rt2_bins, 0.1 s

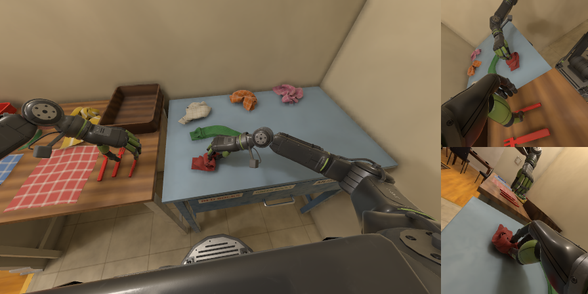R 449 -31 846, 10 37 -92, 25 89 39, 0, tips 16 41 124, 22 58 126, 1 52 126, -12 47 122, -28 49 109. L 436 273 933, -1 0 -100, -9 100 1, 44, tips 15 -17 124, 21 -76 126, 4 -76 125, -13 -77 122, -28 -79 109. Base. Head -8 52. Camera 96 -9 1374, 61 -9 -79, -14 -99 0

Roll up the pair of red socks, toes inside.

0 128 128 128 128 128 128 255 128 128 128 128 128 128 128 128 128 128 128 128 128 128 128 128 128 128 128 128 128 137 128 128 128 128 128 128 128 128 128 128 128 128 128 128 128 128 128 128 128 128
